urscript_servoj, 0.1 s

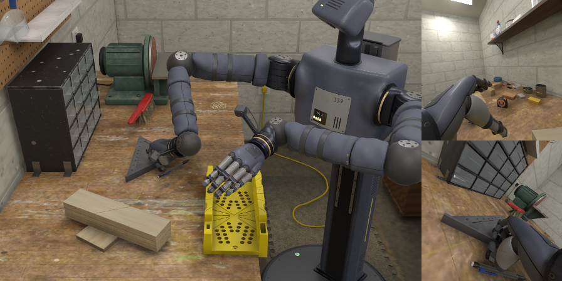R joints 101 47 -124 105 64 -113 155, 495 -425 3, 0 -31 -95, -12 -94 31, 0, tips 18 38 103, 20 57 103, 6 43 70, -10 40 62, -21 40 56. L joints 97 24 -95 110 14 -89 128, 650 -9 221, 72 -27 -64, -67 -48 -56, 96, tips 15 10 124, 21 -104 125, 4 -104 126, -13 -104 122, -28 -103 103. Torso joints 655. Camera 1267 602 842, -61 -61 -50, -71 71 0
servoj([1.7712, 0.8243, -2.1661, 1.8359, 1.1180, -1.9751, 2.6984]) # right
rq_move(255) # right
set_thumb([0.018, 0.038, 0.103]) # right
set_index([0.020, 0.057, 0.103]) # right
set_middle([0.006, 0.043, 0.070]) # right
set_ring([-0.010, 0.040, 0.062]) # right
set_little([-0.021, 0.040, 0.056]) # right
servoj([1.6957, 0.4141, -1.6652, 1.9223, 0.2483, -1.5580, 2.2403]) # left
rq_move(0) # left
set_thumb([0.015, 0.010, 0.124]) # left
set_index([0.021, -0.104, 0.125]) # left
set_middle([0.004, -0.104, 0.126]) # left
set_ring([-0.013, -0.104, 0.122]) # left
set_little([-0.028, -0.103, 0.103]) # left
set_torso([0.655])

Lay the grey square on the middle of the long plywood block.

servoj([1.7776, 0.8258, -2.1636, 1.8343, 1.1223, -1.9798, 2.6851]) # right
set_thumb([0.019, 0.050, 0.097]) # right
set_index([0.021, 0.046, 0.100]) # right
set_middle([0.006, 0.043, 0.067]) # right
set_ring([-0.010, 0.040, 0.059]) # right
set_little([-0.021, 0.040, 0.054]) # right
servoj([1.6953, 0.4110, -1.6652, 1.9184, 0.2489, -1.5568, 2.2394]) # left
